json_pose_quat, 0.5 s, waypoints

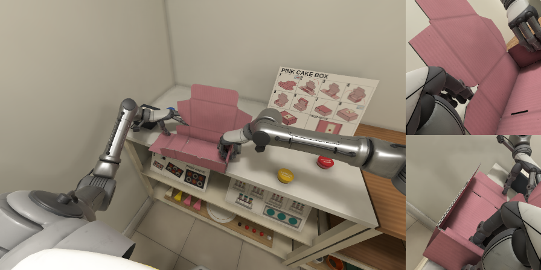R 564 116 905, 0 0 -100, -5 100 0, 8, tips 16 37 134, 24 60 133, 7 62 133, -11 62 130. L 624 403 907, 29 -43 -85, -53 67 -52, 99, tips 9 6 133, 25 -107 136, 6 -113 135, -11 -113 131. Base. Head 25 43. Camera 127 34 1433, 66 30 -69, 42 -91 0
{"right": {"position": [0.564, 0.116, 0.905], "rotation": [0.001, 0.024, -1.000, 0.000], "gripper": 0.008, "thumb": [0.016, 0.037, 0.134], "index": [0.024, 0.060, 0.133], "middle": [0.007, 0.062, 0.133], "ring": [-0.011, 0.062, 0.130]}, "left": {"position": [0.624, 0.403, 0.907], "rotation": [0.072, -0.312, 0.911, -0.260], "gripper": 0.099, "thumb": [0.009, 0.006, 0.133], "index": [0.025, -0.107, 0.136], "middle": [0.006, -0.113, 0.135], "ring": [-0.011, -0.113, 0.131]}, "base": [0.000, 0.000, 0.000], "head": [0.428, 0.754]}

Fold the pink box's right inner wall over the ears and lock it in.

{"right": {"position": [0.569, 0.115, 0.918], "rotation": [0.001, 0.024, -1.000, -0.001], "gripper": 0.024, "thumb": [0.015, 0.028, 0.134], "index": [0.024, 0.071, 0.134], "middle": [0.007, 0.073, 0.134], "ring": [-0.011, 0.072, 0.131]}, "left": {"position": [0.626, 0.400, 0.898], "rotation": [0.071, -0.314, 0.906, -0.276], "gripper": 0.100, "thumb": [0.010, 0.007, 0.133], "middle": [0.007, -0.112, 0.135]}, "head": [0.426, 0.755]}
